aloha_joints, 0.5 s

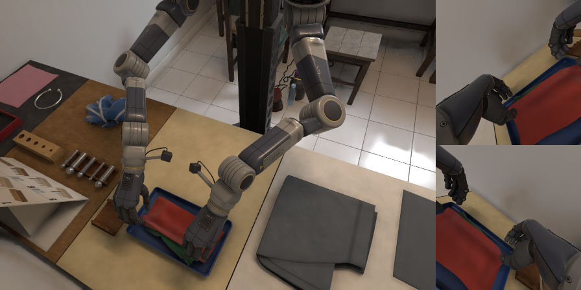R joints 10 68 -71 51 39 -45 39, 723 -24 86, 16 14 -98, 97 15 18, 28, tips 15 26 124, 21 68 125, 4 69 125, -13 69 122, -28 71 109. L joints 27 65 -68 56 49 -44 18, 725 158 86, 16 -13 -98, -97 16 -18, 28, tips 15 -25 124, 21 -68 125, 4 -69 125, -12 -69 122, -27 -71 109. Torso joints 563. Base. Camera 851 358 800, -49 -33 -81, -45 89 -9
[0.476, 1.128, -1.193, 0.971, 0.860, -0.772, 0.322, 0.29, 0.015, -0.025, 0.124, 0.021, -0.068, 0.125, 0.004, -0.069, 0.125, -0.012, -0.069, 0.122, -0.027, -0.071, 0.109, 0.180, 1.181, -1.246, 0.882, 0.679, -0.791, 0.680, 0.29, 0.015, 0.026, 0.124, 0.021, 0.068, 0.125, 0.004, 0.069, 0.125, -0.013, 0.069, 0.122, -0.028, 0.071, 0.109, 0.563, 0.000, 0.000, 0.000]

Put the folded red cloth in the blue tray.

[0.728, 1.120, -1.250, 1.497, 0.810, -1.089, 0.526, 0.29, 0.015, -0.025, 0.124, 0.021, -0.068, 0.125, 0.004, -0.069, 0.125, -0.013, -0.069, 0.122, -0.028, -0.071, 0.109, 0.372, 1.172, -1.269, 1.412, 0.641, -1.163, 0.854, 0.29, 0.015, 0.026, 0.124, 0.021, 0.068, 0.125, 0.004, 0.070, 0.125, -0.013, 0.069, 0.122, -0.028, 0.071, 0.109, 0.563, 0.000, 0.000, 0.000]
